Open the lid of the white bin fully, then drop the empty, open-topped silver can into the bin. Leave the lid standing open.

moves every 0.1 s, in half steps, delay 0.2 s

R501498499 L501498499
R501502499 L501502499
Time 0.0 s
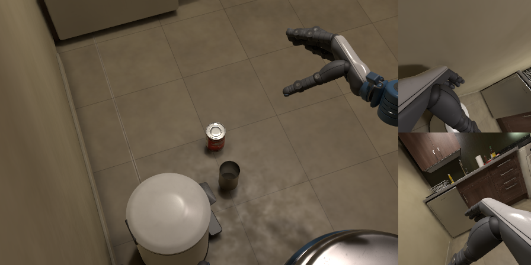C562 R557751436410540516513490599136t521485675i530648677m506649678r482650673l460647646e719730391 L481742305508532594596473501136t521515675i530352677m506351678r482350673l460353646e600752199

R501512499e500514500 L501512499e500514500
R501526499e500530500 L501526499e499530501
R501540499e500544500 L500540500e499544501
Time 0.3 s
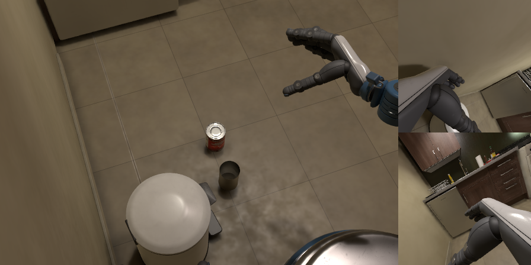C562 R557751436410541516513490599136t521485675i530648677m506649678r482650673l460647646e719731391 L481743305508532594596473501136t521515675i530352677m506351678r482350673l460353646e600753199

R500548500e500546497 L500548500e501544501
R500552500e498546496 L501552499e504544498
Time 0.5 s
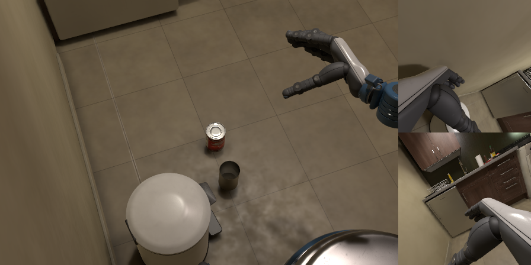C562 R557755436410541516513490599136t521485675i530648677m506649678r482650673l460647646e719735391 L481746305508532594596473501136t521515675i530352677m506351678r482350673l460353646e600757199

R503548500e500544497 L503548500e503544500
R503546500e501544499 L503546500e501544501
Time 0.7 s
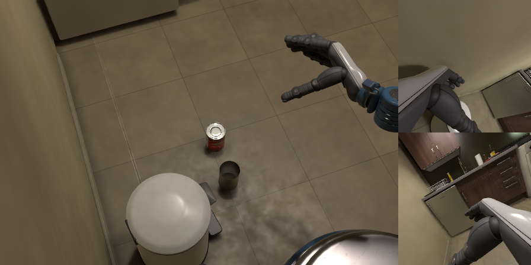C562 R557760436410541516513490599136t521485675i530648677m506649678r482650673l460647646e719740391 L481752305508532594596473501136t521515675i530352677m506351678r482350673l460353646e601762199

R501540499e500544500 L501540499e500544500
R501540499e499544501 L501540499e500544500
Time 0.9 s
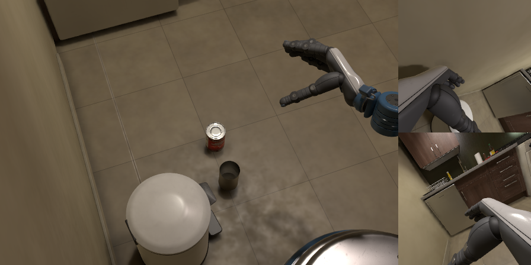C562 R557765436410540516513490599136t521485675i530648677m506649678r482650673l460647646e719744391 L481757305508532594596473501136t521515675i530352677m506351678r482350673l460353646e601766199

R501540499e500544503 L500540500e497544500
R501542499e500544503 L500542500e499544501
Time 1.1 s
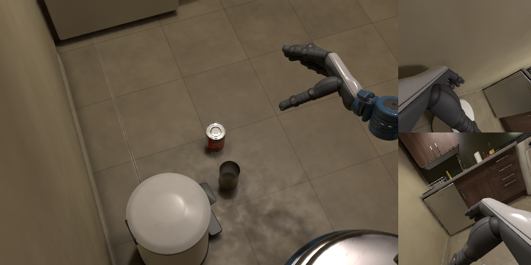C562 R557770436410540516513490599136t521485675i530648677m506649678r482650673l460647646e719749391 L481761305508532594596473501136t521515675i530352677m506351678r482350673l460353646e601770199

R500542500e500544500 L501542499e500544500
R500542500e500544500 L501542499e500544500
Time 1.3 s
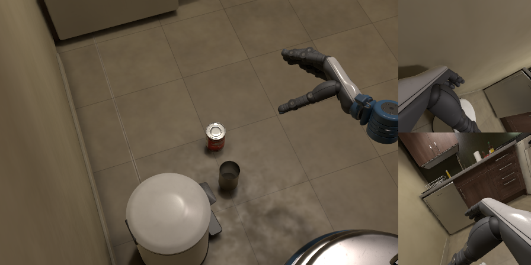C562 R557774436410540516513490599136t521485675i530648677m506649678r482650673l460647646e719753391 L481765305508532594596473501136t521515675i530352677m506351678r482350673l460353646e601775199

R500540500e500544500 L501540499e500544500
R501538499e501542501 L500538500e499544499
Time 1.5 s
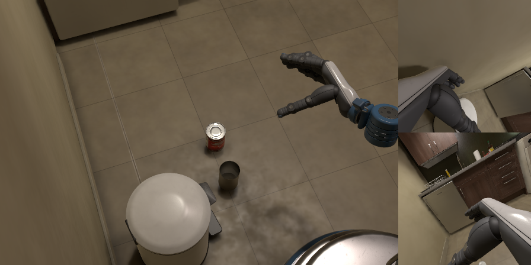C562 R557779436410540516513490599136t521485675i530648677m506649678r482650673l460647646e719758391 L481770305508532594596473501136t521515675i530352677m506351678r482350673l460353646e601779199

R501536499e500542503 L501536499e497544500
R501528499e500540506 L501528499e494544500
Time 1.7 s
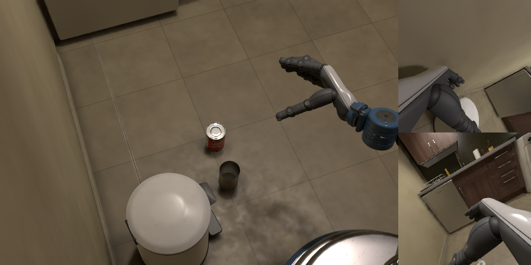C562 R557783436410540516513490599136t521485675i530648677m506649678r482650673l460647646e719762391 L481774305508532594596473501136t521515675i530352677m506351678r482350673l460353646e601784199

R501514499e500526506 L501516499e497528500
hold
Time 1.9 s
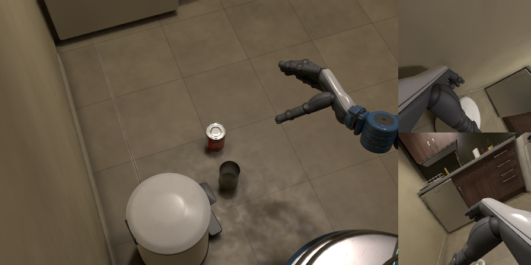C562 R557787436410540516513490599136t521485675i530648677m506649678r482650673l460647646e719766391 L481778305508532594596473501136t521515675i530352677m506351678r482350673l460353646e601788199

hold
hold
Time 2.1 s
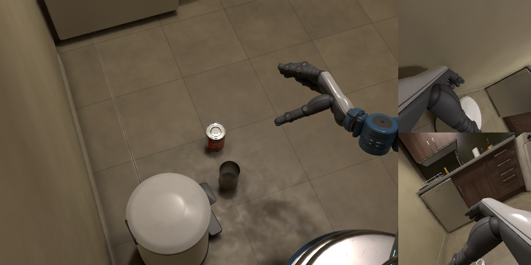C562 R557788436410540516513490599136t521485675i530648677m506649678r482650673l460647646e719767392 L481779305508532594596473501136t521515675i530352677m506351678r482350673l460353646e600790199

R500502500
hold
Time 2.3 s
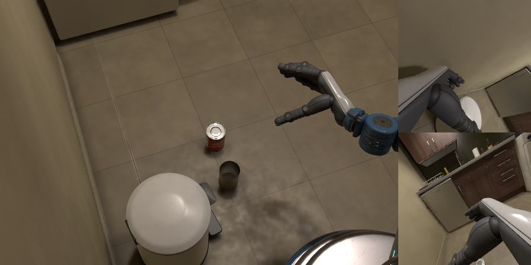C562 R557788436410540516513490599136t521485675i530648677m506649678r482650673l460647646e719767392 L481779305508532594596473501136t521515675i530352677m506351678r482350673l460353646e600790199

Rt500502501i500498501m500498500r500498500l500499501
R496506493506494500500t500505501i500495501m500494500r500495500l500496502
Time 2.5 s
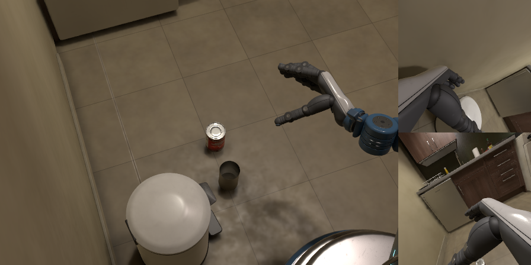C562 R557788436410540516513490599136t521485675i530648677m506649678r482650673l460647646e719767392 L481779305508532594596473501136t521515675i530352677m506351678r482350673l460353646e600790199

R490516485514488500500t500508501i500492501m500491500r500492500l500494503
R481528477521480498500t500509501i500492500m500490500r500490500l500494503
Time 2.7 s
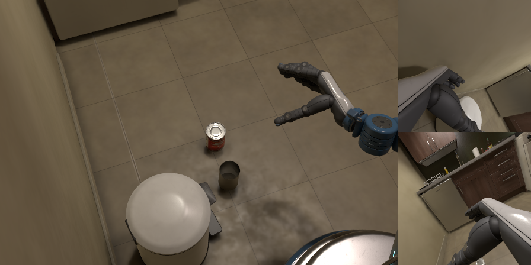C562 R557788436410540516513490599136t521486676i530646678m506648678r482648673l460646646e719767392 L481779305508532594596473501136t521515675i530352677m506351678r482350673l460353646e600790199

R475536471527476498500t500510500i500497498m500490500r500489500
R472540468530472498500t500510500i500498498m500490500r500489500l500497502
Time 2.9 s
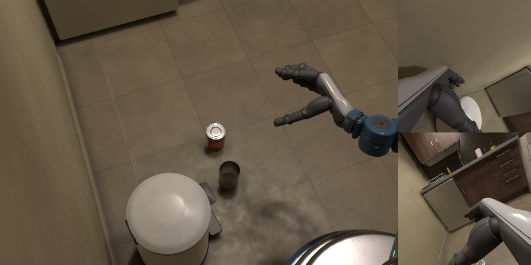C562 R555790434409540514508483598126t522492677i530637680m506641678r482643673l460642648e719767392 L481779305508532594596473501136t521515675i530352677m506351678r482350673l460353646e600790199

R472540466530472498500t500510500i500497499m500489500r500490500l500496502
R472540466528472496500t500510500i500493500m500489500r500490500l500495502
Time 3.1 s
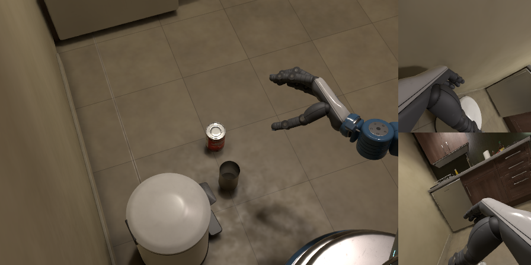C562 R552794431409540510499474596115t522498677i530635679m506635678r482635673l460639650e718768392 L481779305508532594596473501136t521515675i530352677m506351678r482350673l460353646e600790199

R472540466528472496500t500504500i500490500m500495500r500495500l501494503
R473540467530470498500t500504500i500491500m500496500r500496500l501494502
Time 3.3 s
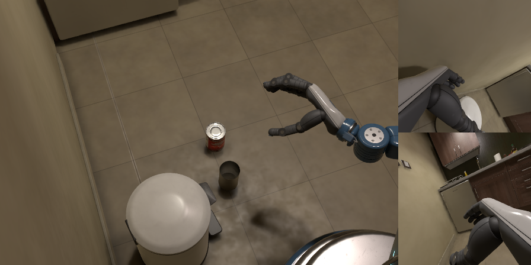C562 R549799427409540504487461591101t522506677i530631678m506626678r482627673l460636652e717769393 L481779305508532594596473501136t521515675i530352677m506351678r482350673l460353646e600790199

R473540467530470498500t500503500i500497500l500493503
R471540467528472496500t499500500i500501500m500499500l500494502
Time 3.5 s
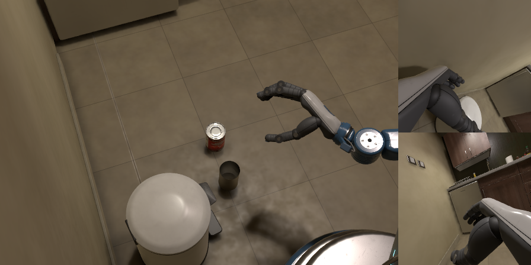C562 R546802424409541501480454587096t522508677i530626678m506624678r482625673l461633653e715769396 L481779305508532594596473501136t521515675i530352677m506351678r482350673l460353646e600790199

R469540469530472495500t500507500i500498500m500498500
R471538470531470496500t500501500i500499500m500499500
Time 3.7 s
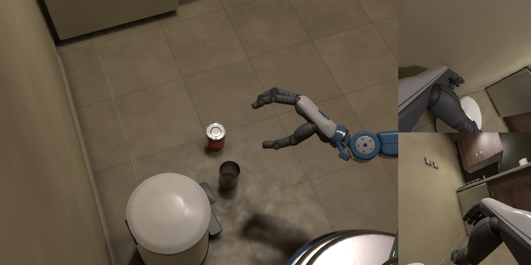C562 R543807420409542496472446579092t522510677i530624678m506622678r482623673l461629654e712769401 L481779305508532594596473501136t521515675i530352677m506351678r482350673l460353646e600790199

R472538468530470498500t500502500
R472538468528470496500t500498500i500499500m500501500
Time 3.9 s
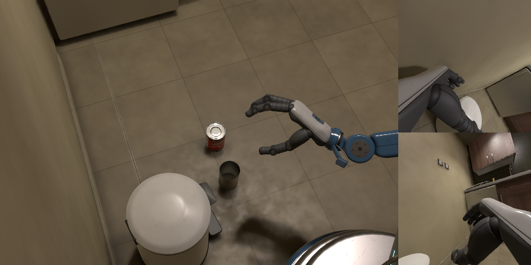C562 R539812416411545491462436567088t521513677i530623678m506621678r482623673l461626655e709768409 L481779305508532594596473501136t521515675i530352677m506351678r482350673l460353646e600790199

R471538467528472496500t500498500
R471536470530472495500
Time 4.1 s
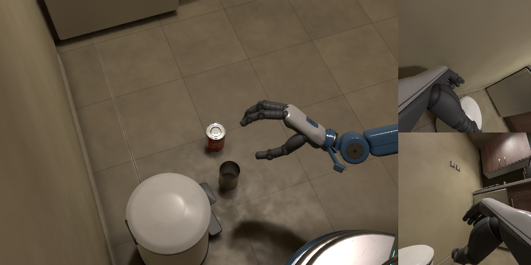C562 R537815413412546488457432559088t521512677i530623678m506621678r482623673l461626655e704768416 L481779305508532594596473501136t521515675i530352677m506351678r482350673l460353646e600790199

R469538469531470496500
R469536469531470496500
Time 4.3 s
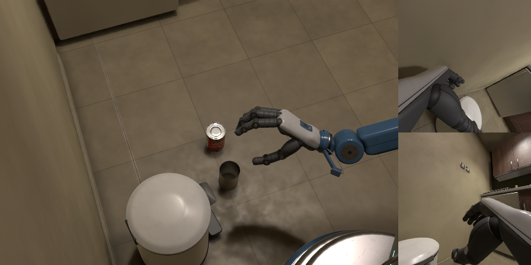C562 R533820409414549484449426544090t521511677i530622678m506622678r482623673l461626655e699767422 L481779305508532594596473501136t521515675i530352677m506351678r482350673l460353646e600790199

R469536469528470496500
R471536470528470496500
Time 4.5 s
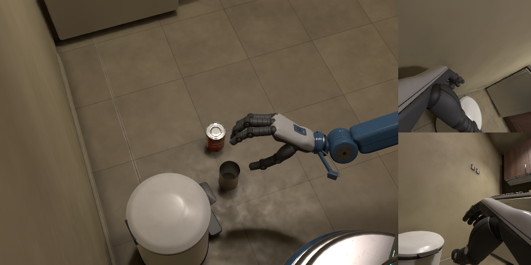C562 R531823406416551482446423533090t521511677i530622678m506622678r482623673l461626655e693767428 L481779305508532594596473501136t521515675i530352677m506351678r482350673l460353646e600790199

R471536470530470495500
R469536469530472495500
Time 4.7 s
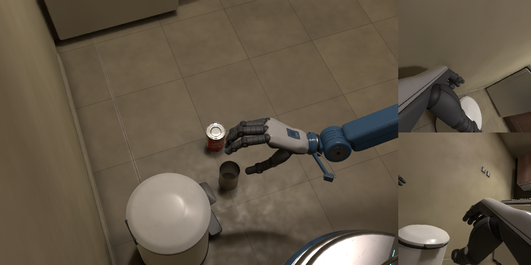C562 R528827403419554479442421520090t521511677i530622678m506622678r482623673l461626655e687766433 L481779305508532594596473501136t521515675i530352677m506351678r482350673l460353646e600790199

R469534466530472495500
R468536464528472496500
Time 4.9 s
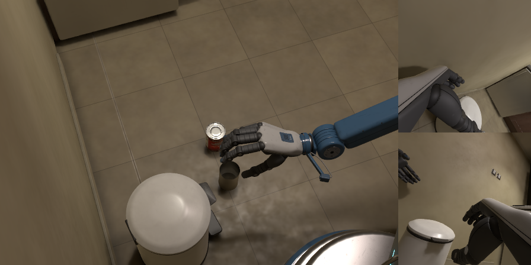C562 R525832400422558477440420505090t521511677i530622678m506622678r482623673l461626655e681766437 L481779305508532594596473501136t521515675i530352677m506351678r482350673l460353646e600790199

R468538467525476496500
R471536467515484498500
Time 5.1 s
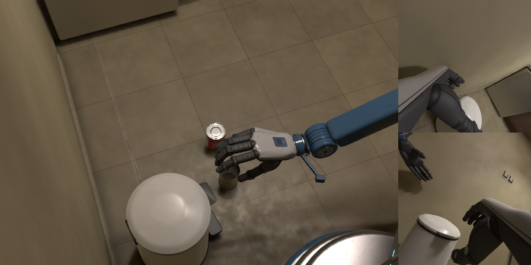C562 R522836396425561477439421491090t521511677i530622678m506622678r482623673l461626655e674765440 L481779305508532594596473501136t521515675i530352677m506351678r482350673l460353646e600790199

R475528471
R485516481
